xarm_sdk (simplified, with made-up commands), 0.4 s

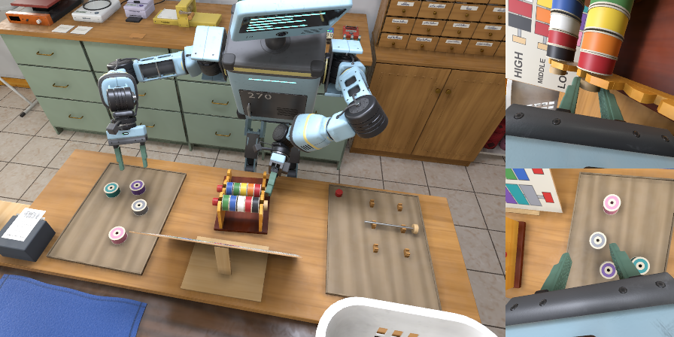R 529 -402 188, 48 16 -86, 33 -94 1, 62. L 483 35 81, 87 -16 -46, -47 -4 -88, 30. Base. Camera 1198 96 955, -68 -11 -73, -16 99 0
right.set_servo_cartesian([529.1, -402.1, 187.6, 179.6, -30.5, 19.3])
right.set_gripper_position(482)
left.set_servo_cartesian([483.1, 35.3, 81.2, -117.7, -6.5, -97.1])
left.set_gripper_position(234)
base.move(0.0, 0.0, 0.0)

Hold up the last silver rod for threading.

right.set_servo_cartesian([529.1, -402.1, 187.7, 179.6, -30.5, 19.3])
left.set_servo_cartesian([483.0, 35.4, 81.3, -117.7, -6.5, -97.1])
left.set_gripper_position(358)
base.move(0.0, -0.1, 0.0)
